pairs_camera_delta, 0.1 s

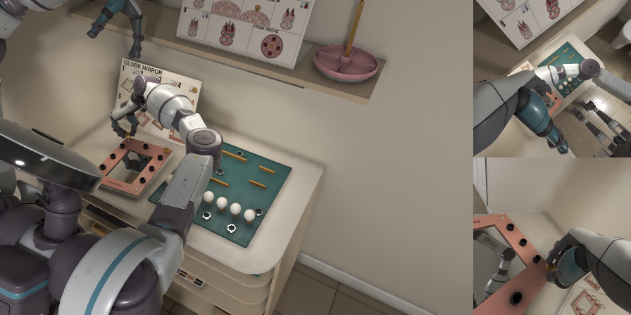R -472 -107 1430, -3 71 70, -100 0 -4, 15, tips 21 41 153, 33 77 154, 8 76 154. L -337 -322 923, -30 95 8, -53 -10 -84, 119, tips 21 14 152, 30 -130 154, 6 -130 154. Base. Camera 1017, 3 -71 -70

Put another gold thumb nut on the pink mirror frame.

R: position x=-6 y=+0 z=+7 rotation rx=+0.1 ry=-2.7 rz=-2.8 grip=-15 thumb thumb_x=+1 thumb_y=+9 thumb_z=-3 index index_x=-1 index_y=-5 index_z=-2 middle middle_x=+0 middle_y=-4 middle_z=-2 | L: position x=+1 y=+0 z=+0 | base forward=+0 left=+0 turn_left=+0.0
